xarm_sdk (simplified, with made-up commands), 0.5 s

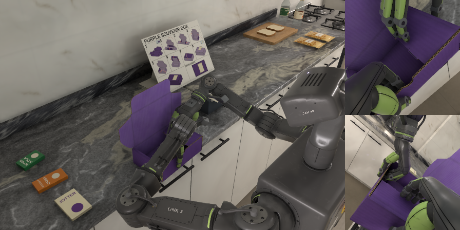R 540 -99 976, -2 36 -93, -5 93 36, 63, tips 15 8 125, 21 85 125, 4 86 126, -12 86 122, -27 88 109. L 468 24 938, -22 2 -98, -97 14 22, 0, tips 16 -37 124, 21 -51 125, 4 -49 125, -12 -45 120, -28 -49 109. Base. Camera -127 659 1759, 57 -59 -57, -72 -70 0
right.set_servo_cartesian([540.4, -98.6, 976.4, 159.0, 0.0, -176.7])
right.set_gripper_position(555)
right.move_thumb(15.3, 8.2, 124.5)
right.move_index(20.9, 85.5, 125.4)
right.move_middle(3.5, 86.3, 125.6)
right.move_ring(-12.5, 86.2, 121.5)
right.move_little(-27.1, 87.7, 109.1)
left.set_servo_cartesian([467.8, 23.9, 938.3, 167.2, -0.4, -97.9])
left.set_gripper_position(0)
left.move_thumb(15.8, -37.1, 123.9)
left.move_index(21.3, -50.6, 125.5)
left.move_middle(3.9, -48.6, 125.2)
left.move_ring(-11.6, -45.3, 120.1)
left.move_little(-28.0, -49.3, 109.4)
base.move(0.0, 0.0, 0.0)

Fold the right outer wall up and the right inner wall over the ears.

right.set_servo_cartesian([540.7, -98.9, 973.2, 160.3, 0.1, -176.6])
right.set_gripper_position(475)
right.move_thumb(15.3, 13.2, 124.5)
right.move_index(20.9, 80.5, 125.3)
right.move_middle(4.3, 81.4, 125.6)
right.move_ring(-12.5, 81.2, 121.5)
right.move_little(-27.1, 82.7, 109.1)
left.set_servo_cartesian([467.9, 24.6, 935.5, 166.9, -0.3, -98.0])
left.move_thumb(16.1, -66.5, 109.8)
left.move_index(18.6, -30.0, 115.1)
left.move_middle(4.7, -45.0, 123.3)
left.move_ring(-11.2, -44.2, 120.0)
left.move_little(-27.9, -49.8, 109.5)
base.move(0.2, 0.0, 0.0)
